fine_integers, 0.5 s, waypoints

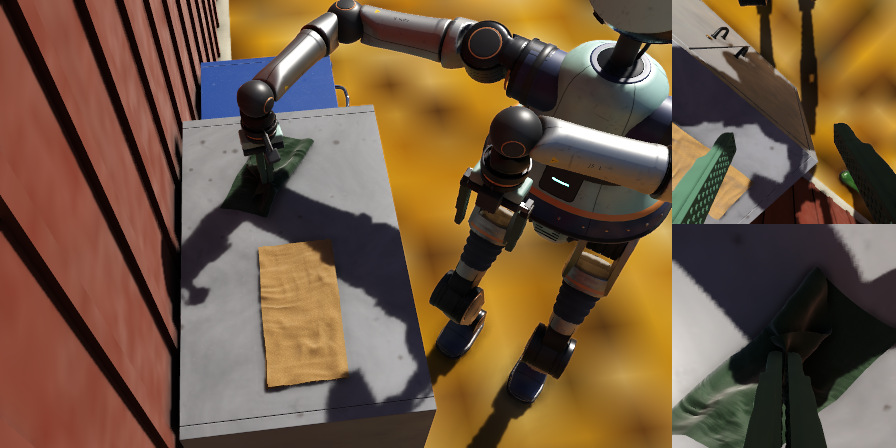R 392 -525 44, -1 0 -100, 78 -62 -1, 2. L 408 -41 274, 0 0 -100, 0 100 0, 80. Camera 1048 127 1178, -46 -33 -82, -58 81 0
39184,-52508,4386,-28238,-13639,90,233,40848,-4091,27368,28,-31404,0,8000

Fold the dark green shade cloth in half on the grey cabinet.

39788,-52665,4330,-28878,-12323,67,0,40855,-4064,27339,39,-31399,-4,8000
